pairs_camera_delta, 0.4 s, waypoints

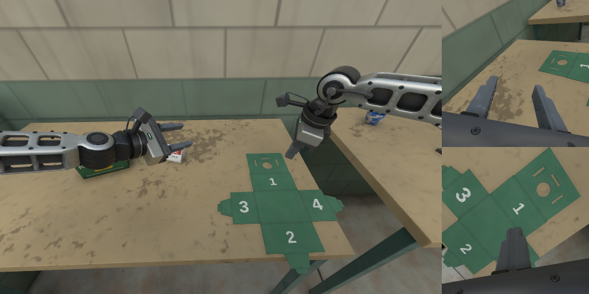R 195 19 489, -15 66 73, 38 -64 66, 0. L -108 -34 500, 67 -19 72, 49 84 -23, 50. Base. Camera 491, 0 -76 -65

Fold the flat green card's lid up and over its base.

R: position x=-8 y=-8 z=+42 rotation rx=+0.6 ry=+21.1 rz=+20.7 grip=+1 | L: position x=+2 y=+18 z=+16 rotation rx=-39.6 ry=+18.0 rz=-20.1 | base forward=+0 left=+0 turn_left=+0.0
